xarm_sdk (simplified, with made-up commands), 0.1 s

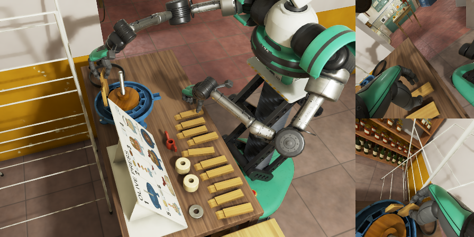R 667 -255 204, 0 1 -100, 78 -62 0, 10, tips 15 33 124, 24 58 126, 6 59 125, -10 43 56, -22 42 51. L 347 -86 49, 1 0 -100, 13 99 0, 36, tips 15 -21 124, 24 -72 125, 7 -72 125, -10 -40 66, -21 -39 59. Base. Camera 877 710 1018, -33 -59 -74, -88 47 2
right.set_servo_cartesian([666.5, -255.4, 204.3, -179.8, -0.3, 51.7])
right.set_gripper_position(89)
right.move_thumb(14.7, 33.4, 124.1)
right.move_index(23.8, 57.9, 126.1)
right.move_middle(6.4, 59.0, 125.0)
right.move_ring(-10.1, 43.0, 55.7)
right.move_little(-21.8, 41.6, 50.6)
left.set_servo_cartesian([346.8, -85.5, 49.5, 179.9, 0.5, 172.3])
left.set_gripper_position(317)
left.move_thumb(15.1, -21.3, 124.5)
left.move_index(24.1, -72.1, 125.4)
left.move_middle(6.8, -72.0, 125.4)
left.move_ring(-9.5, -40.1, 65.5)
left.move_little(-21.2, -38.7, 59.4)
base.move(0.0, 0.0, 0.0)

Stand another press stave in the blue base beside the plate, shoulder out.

right.set_servo_cartesian([667.7, -252.6, 202.1, -179.8, -0.3, 51.5])
right.set_gripper_position(0)
right.move_thumb(16.1, 41.9, 122.4)
right.move_index(22.7, 52.4, 124.4)
right.move_middle(6.0, 55.2, 124.0)
right.move_ring(-10.2, 43.3, 55.5)
right.move_little(-21.1, 40.7, 51.1)
left.set_servo_cartesian([346.7, -85.6, 49.4, 179.9, 0.5, 172.3])
left.move_thumb(15.3, -21.4, 124.5)
left.move_ring(-9.5, -40.1, 65.7)
left.move_little(-21.1, -38.7, 59.4)
base.move(0.1, 0.1, 0.0)
